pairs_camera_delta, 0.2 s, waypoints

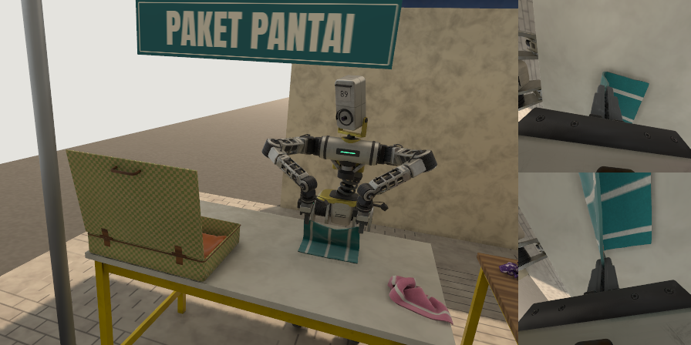R 224 227 1702, 4 85 53, -32 51 -80, 3. L 462 260 1642, 4 85 52, -33 50 -80, 3. Base. Camera 808, 6 -96 -28

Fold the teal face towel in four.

R: position x=-8 y=+18 z=-14 rotation rx=+1.5 ry=+0.7 rz=-0.2 grip=-3 | L: position x=-8 y=+19 z=-15 rotation rx=+2.0 ry=+0.2 rz=-0.3 grip=+2 | base forward=+0 left=+0 turn_left=+0.0
